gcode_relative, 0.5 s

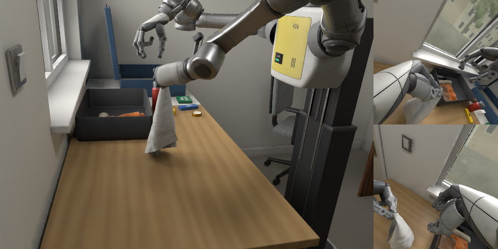R 646 -39 386, -2 20 -98, 100 8 0, 41, tips 14 23 134, 26 79 136, 7 79 136, -11 43 72. L 611 77 325, -17 -90 -41, -98 10 18, 0, tips 17 -44 135, 20 -55 136, 6 -50 135, -11 -46 60. Base. Camera 791 1065 551, -24 -90 -36, -97 23 5

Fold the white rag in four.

T1 G91 G1 X2.4 Y-26.6 Z-10.5 A8.3 B0.6 C-0.4 S41.1
T2 G91 G1 X2.1 Y21.0 Z6.7 A8.5 B3.0 C-8.0 S0.0
